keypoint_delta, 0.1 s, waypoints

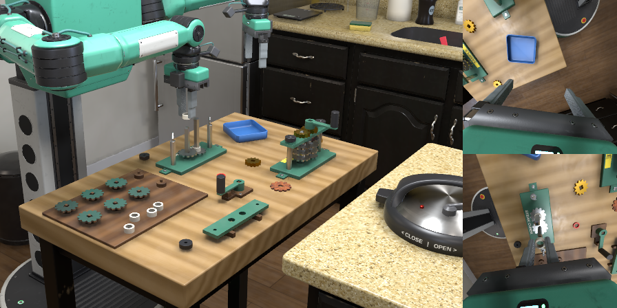R -105 560 1560, 1 100 0, 80 0 -60, 21. L 78 496 1853, 0 100 -2, -31 2 95, 110. Base. Camera 699, 1 40 92, 100 -1 0

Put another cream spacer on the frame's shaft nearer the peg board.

R499509500508500494496500504 L500500500 B500500500
